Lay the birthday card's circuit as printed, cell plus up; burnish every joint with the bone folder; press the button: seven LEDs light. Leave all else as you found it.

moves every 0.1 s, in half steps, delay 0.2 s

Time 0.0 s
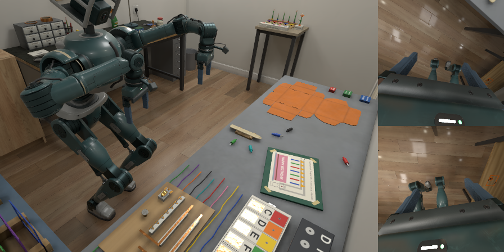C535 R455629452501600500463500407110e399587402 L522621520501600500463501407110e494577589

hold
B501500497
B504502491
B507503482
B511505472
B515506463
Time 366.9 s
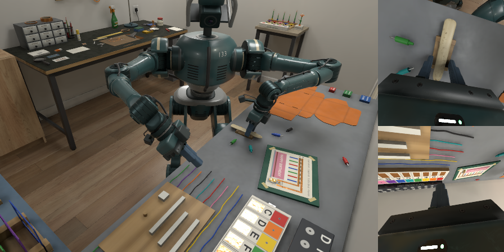C535 R510623378570569481526500596000e439594456 L569657463485598512562500579038e645595488

L500486500
L500470500
L498450504
L493436511
L486426524
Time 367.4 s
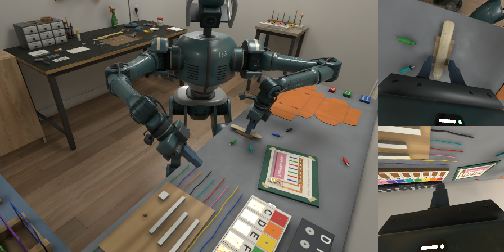C535 R510623378570569481526500596000e439594456 L569652463485598512561500579038e645594488

L478422536e494464499
L475430543501502502500e489460499
L476444540
L482462532
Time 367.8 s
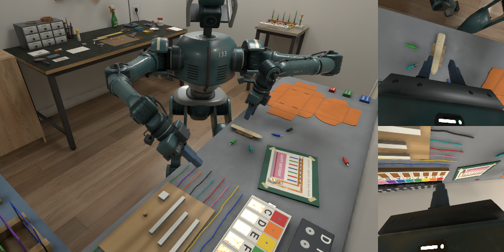C535 R510623378570569481526500596000e439594456 L566637469485598512561500579038e644588489

L488476520
L493488511
hold
hold
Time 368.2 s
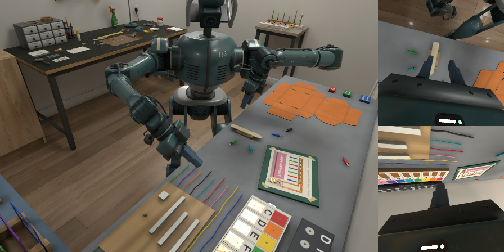C535 R510623378570569481526500596000e439594456 L563629475485598512562500578038e643583488

hold
hold
R500500500500500500536
hold
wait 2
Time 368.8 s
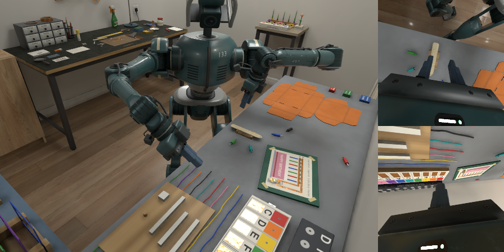C535 R510623378570569481526500596002e439594456 L562629475484598512562500578038e643582488

hold
hold
hold
hold
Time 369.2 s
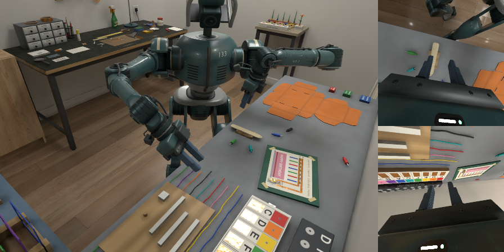C535 R510623378570569481526500596036e439594456 L562629475484598512562500578038e643582488

hold
hold
hold
hold
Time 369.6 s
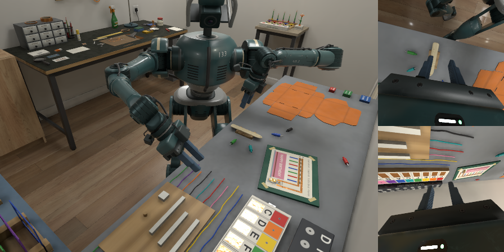C535 R510623378570569481526500596036e439594456 L562629475484598512562500578038e643582488

hold
hold
hold
hold
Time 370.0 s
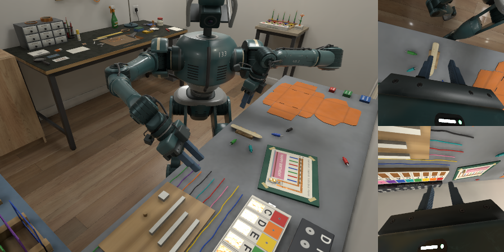C535 R510623378570569481526500596036e439594456 L562629475484598512562500578038e643582488

done
